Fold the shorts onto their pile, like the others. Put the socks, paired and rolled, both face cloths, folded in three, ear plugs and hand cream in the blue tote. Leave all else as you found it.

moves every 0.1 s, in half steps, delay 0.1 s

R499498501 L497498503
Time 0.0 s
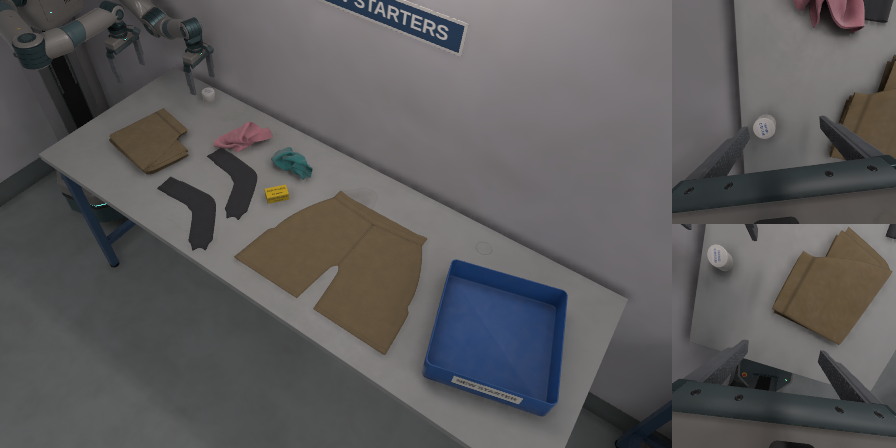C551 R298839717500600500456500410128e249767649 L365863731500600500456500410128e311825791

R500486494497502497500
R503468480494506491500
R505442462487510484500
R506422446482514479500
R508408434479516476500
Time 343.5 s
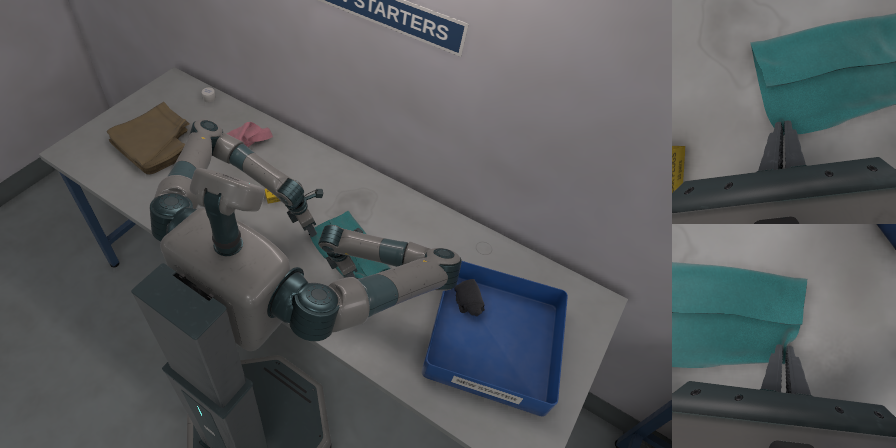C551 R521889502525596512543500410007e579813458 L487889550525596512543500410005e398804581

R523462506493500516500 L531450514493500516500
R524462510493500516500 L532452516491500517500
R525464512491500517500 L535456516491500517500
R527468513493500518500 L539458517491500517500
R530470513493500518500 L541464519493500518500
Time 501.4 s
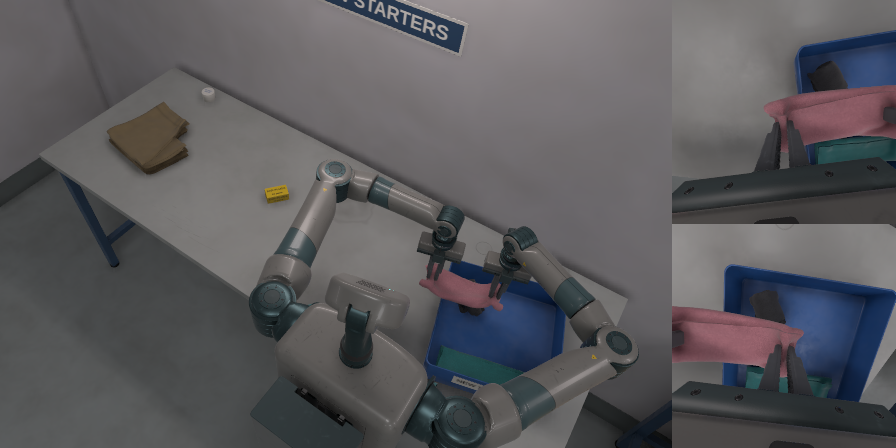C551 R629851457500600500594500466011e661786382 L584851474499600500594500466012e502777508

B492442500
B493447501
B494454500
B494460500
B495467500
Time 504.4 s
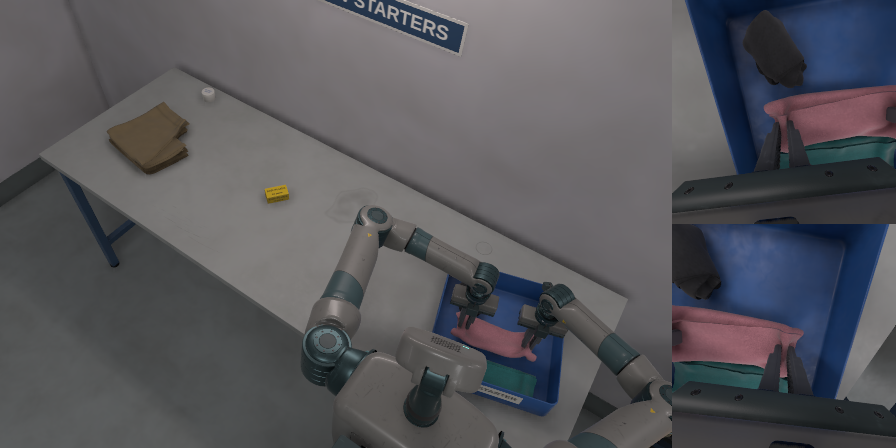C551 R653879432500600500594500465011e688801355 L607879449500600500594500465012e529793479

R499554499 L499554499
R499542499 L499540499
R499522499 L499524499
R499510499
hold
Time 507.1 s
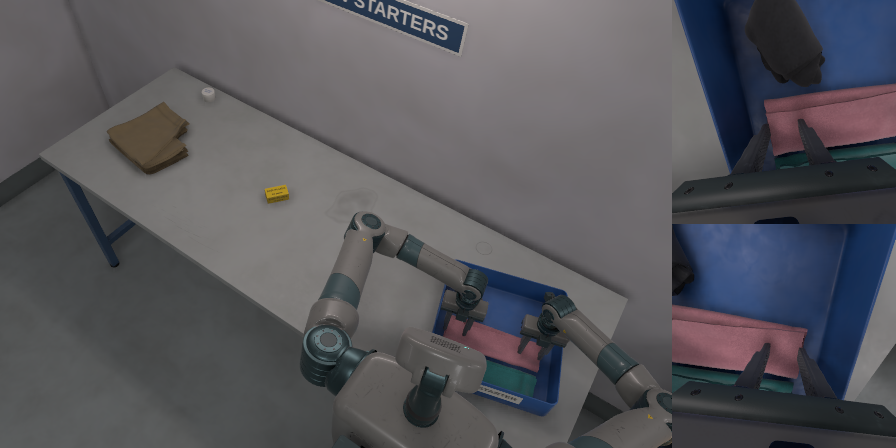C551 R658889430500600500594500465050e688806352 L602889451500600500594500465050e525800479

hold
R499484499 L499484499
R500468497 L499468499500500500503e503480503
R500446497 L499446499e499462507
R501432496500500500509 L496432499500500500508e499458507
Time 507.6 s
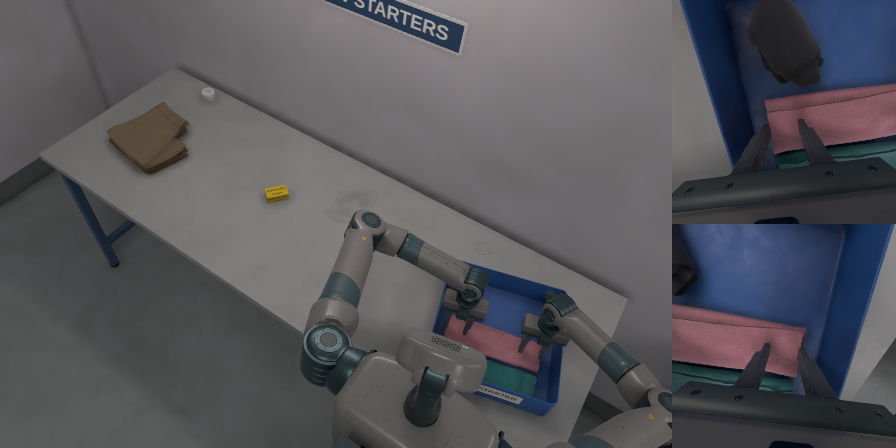C551 R658886430500600500594500465050e689805352 L602886451500600500594500465051e525799479

R504424496 L496424499e496458507
R506422494500500500508 L493422499500500500508e497456506
R509420494 L492422500
R509422494500500500507 L490420501500500500507
R509420494 L486422503
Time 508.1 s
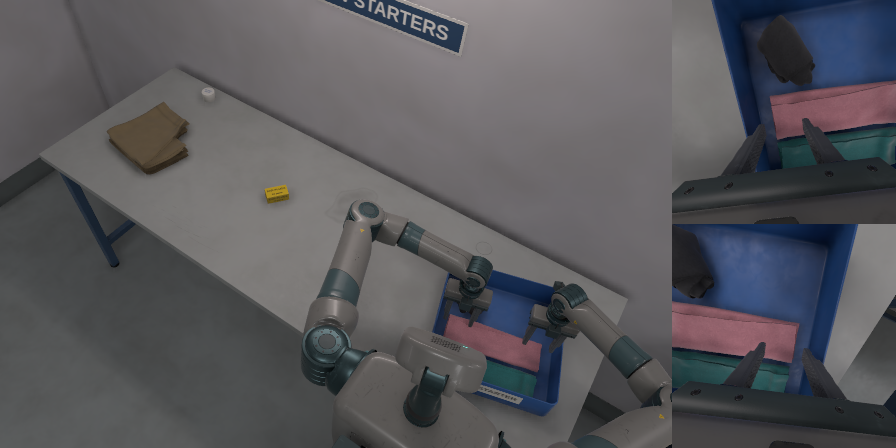C551 R659871429500600500594500465074e691797350 L602871451500600500594500465074e524789481

R510422493500500500508 L484422504500500500508
R513420493 L483422506
R513424493500500500503 L482424504501500501503
R511436494 L483436503
R509452494 L486450503
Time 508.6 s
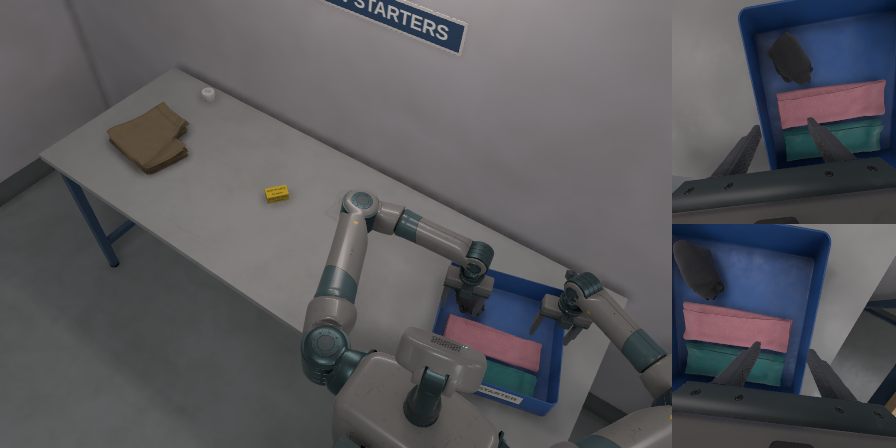C551 R662856428500600501594500465085e693789349 L599856452500600500594500465085e520780482

R504470496 L492470500
R503484497
hold
L499498499
hold
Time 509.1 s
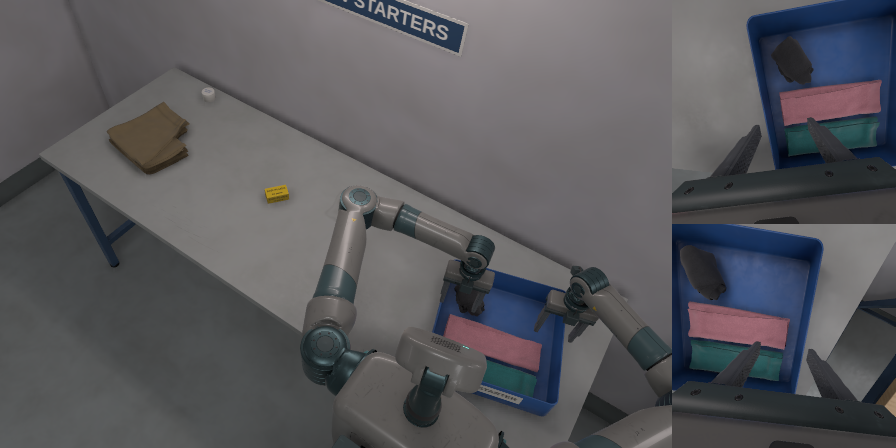C551 R663851428500600500594500465085e693786348 L598851452500600501594500465085e519777482

hold
B500501500
B500504500
B501508500
B501512500
L496498501499500499500 B501516500
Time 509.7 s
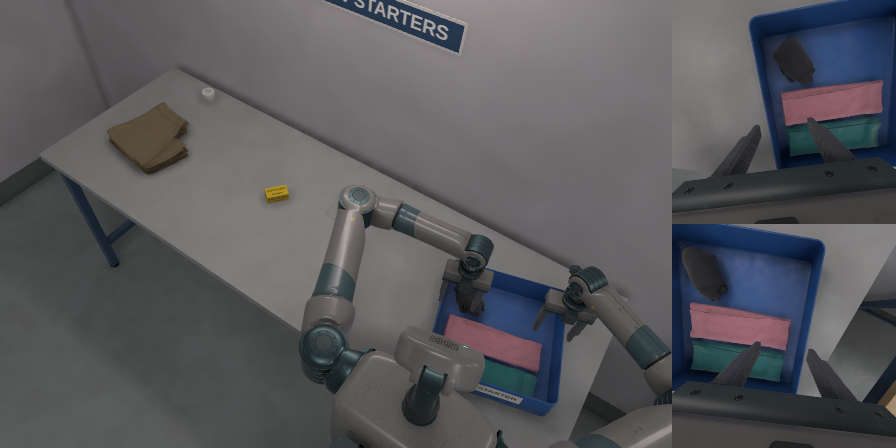C551 R662851429500600501594500465085e692786349 L596851453500600501594501465085e517777483

B501520500
B502525500
B502529500
B502533500
B503536500
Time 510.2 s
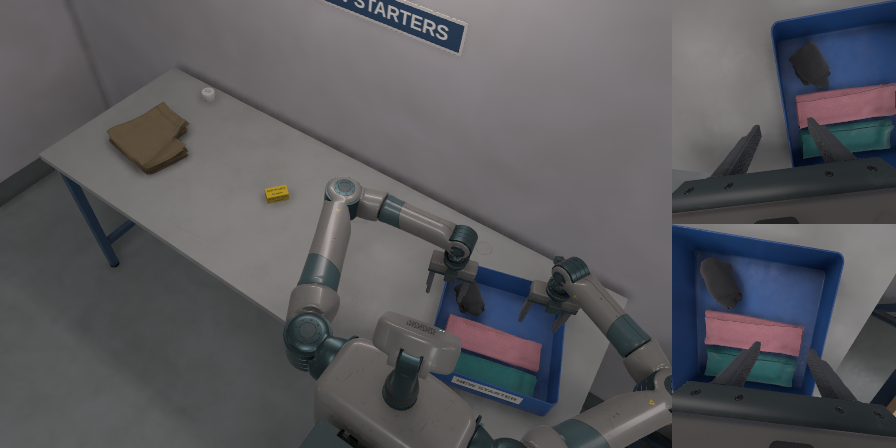C551 R652851437500600501594500465085e683786356 L587851461500600500594500465085e508777491

B503540499
B503543499
B503547500
B504550500
B504554500
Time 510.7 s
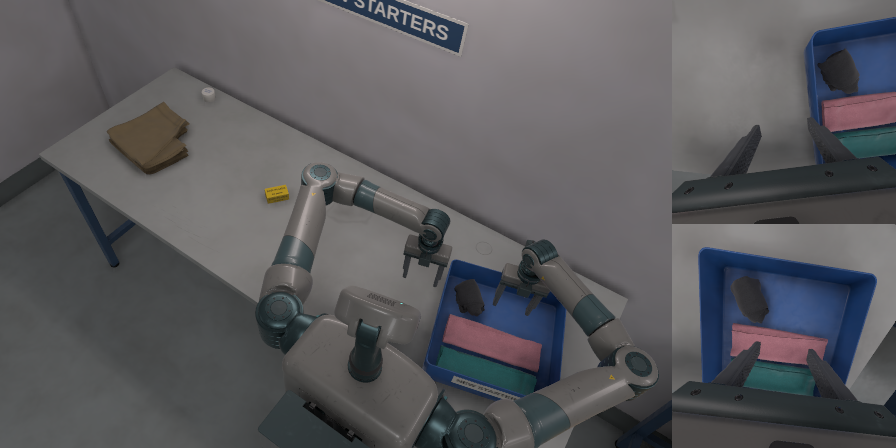C551 R635851451500600501594500465085e667786370 L569851476500600500594500465085e492777505

B504557500
B504560500
B504562500
B504564500
B505567500
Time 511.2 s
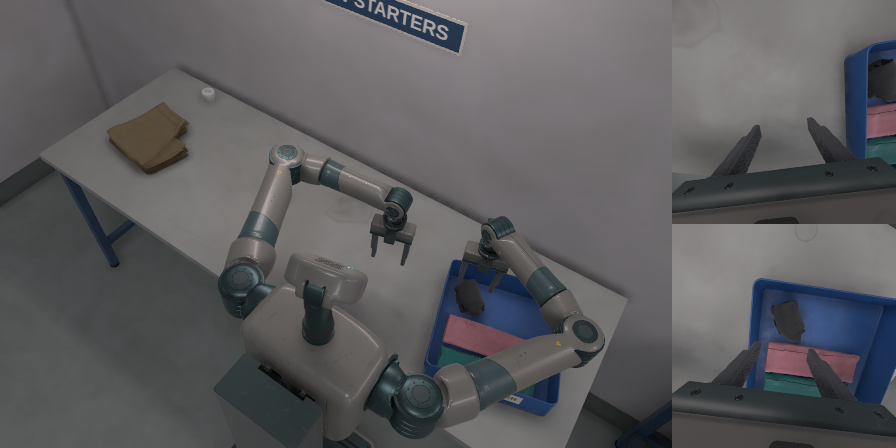C551 R611851471500600500594500465085e644786389 L545851496500600500594500465085e469777524

B505569500
B505571499
B505572500
B505574500
B505576500
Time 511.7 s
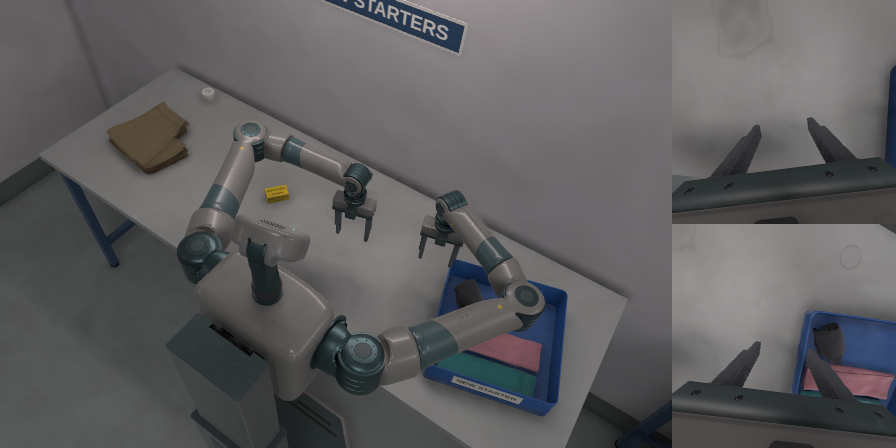C551 R583851495500600500594500465085e616786412 L517851520500600500594500465085e441777548

B505577499
B506577500
B506578500
B506578500
B505578499
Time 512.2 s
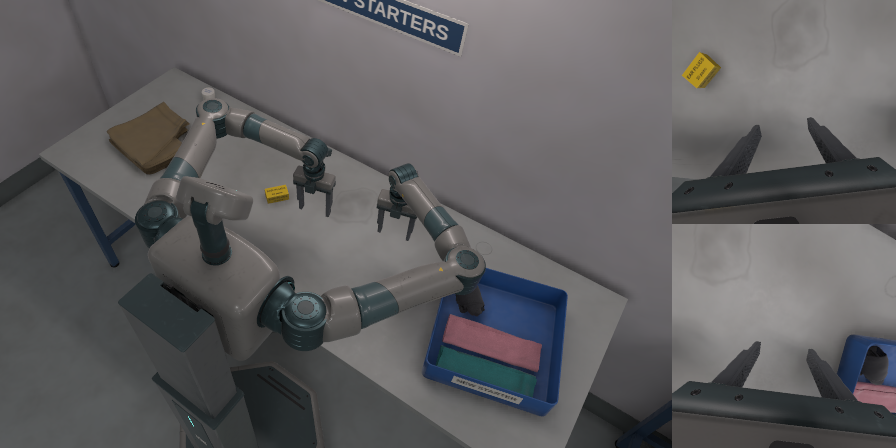C551 R552851521500600500594500465085e585786439 L486851546500600500594500465085e410777574

B505578500
L497498497 B505578500
B506578500
B506577499
B505576499
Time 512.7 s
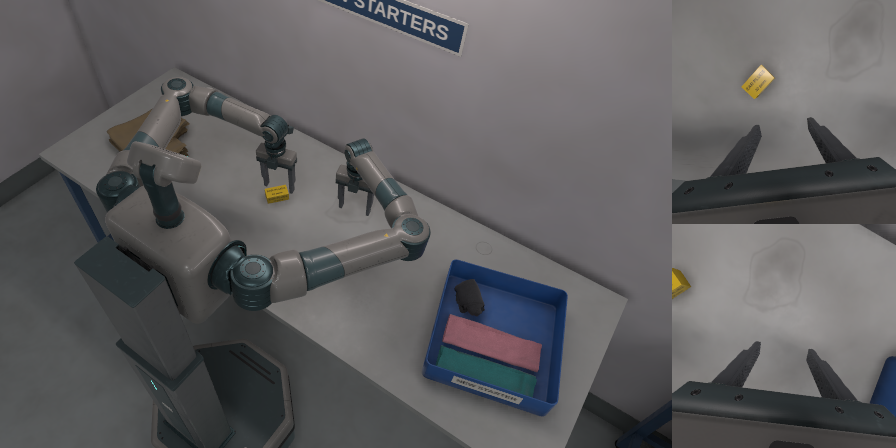C551 R520851547500600500594500465085e553786465 L454851572500600500594500465085e378777600

B505574500
B505573500
B505571500
B505569500
B505567500
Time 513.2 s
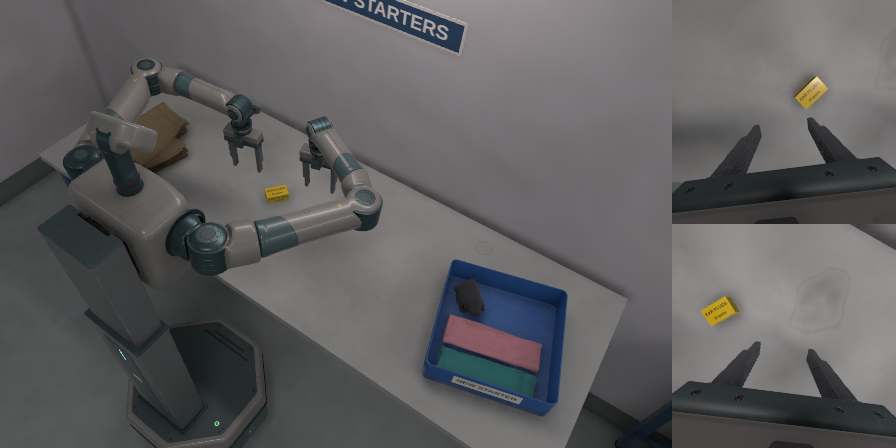C551 R490851572500600500594500465085e523786490 L425851597500600500594500465085e349777625

B504565500
B504563500
B504560500
B504557499
B504554499
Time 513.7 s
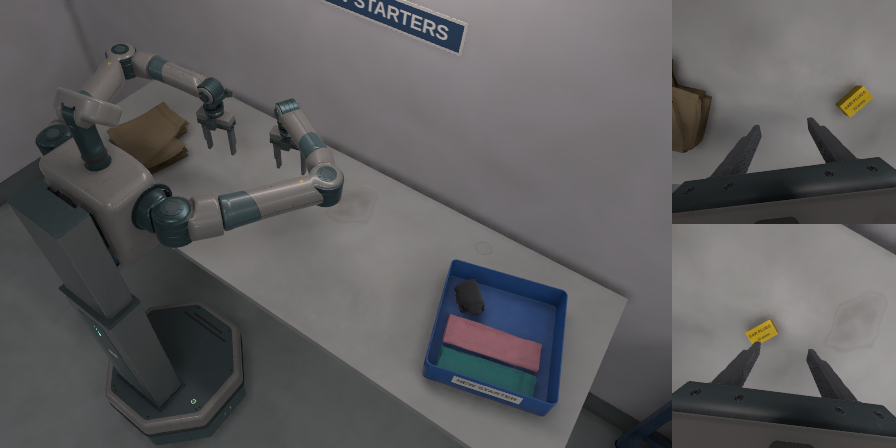C551 R465851594500600500594500465085e497786512 L399851618500600500594500465085e323777647

B504551500
B503548500
B503544500
B503541500
B503537500
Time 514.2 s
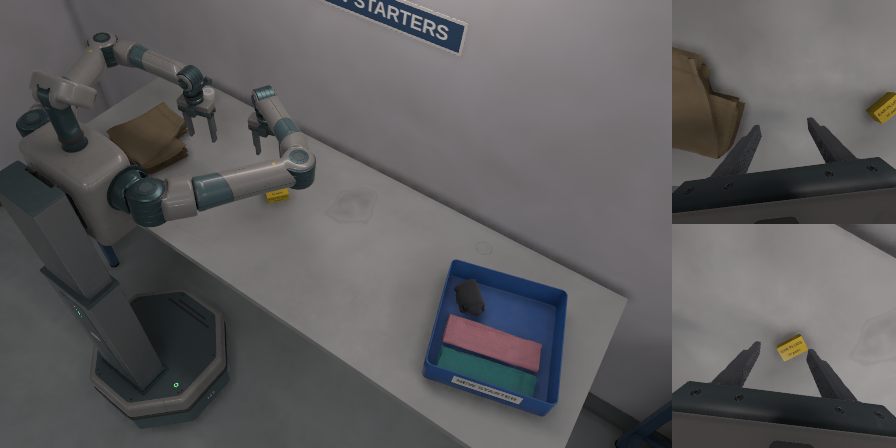C551 R445851610500600500594500465085e477786528 L380851635500600500593500465085e303777664

B502533500
B502529500
B502525500
B502521500
B501517500
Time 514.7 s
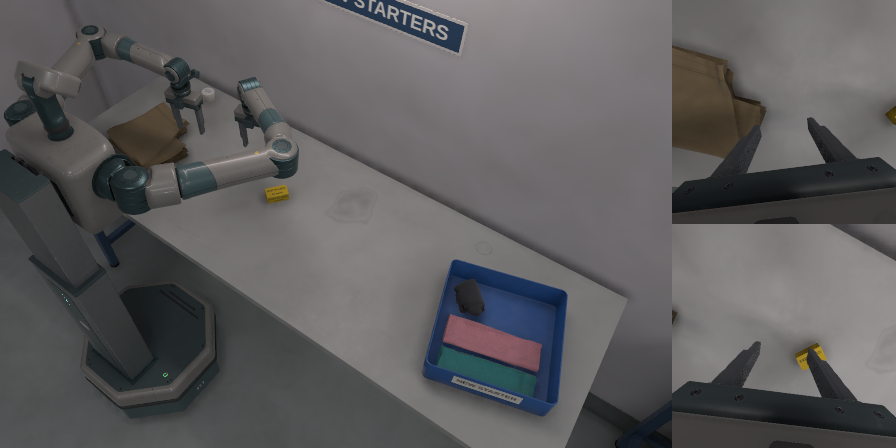C551 R433851620500600500594500465085e464786539 L368851645500600500593500465085e290777675

B501513500
B500509500
hold
hold
hold
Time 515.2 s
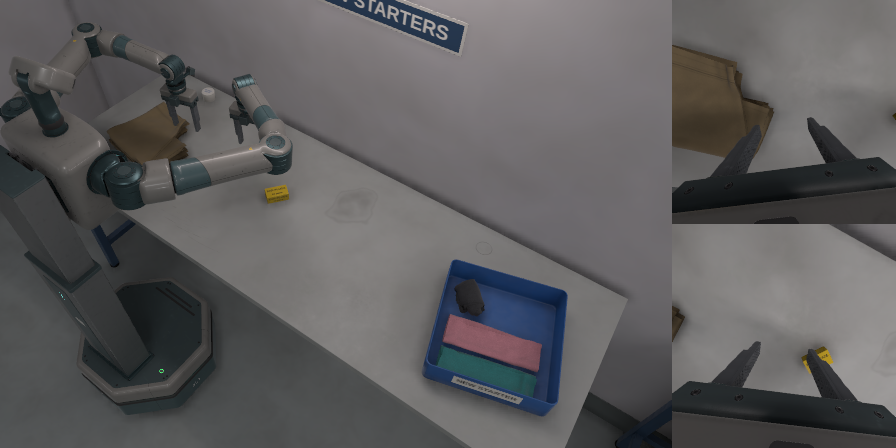C551 R429851624500600500594500465085e459786543 L364851648500600500594500465085e285777679

hold
hold
hold
hold
hold
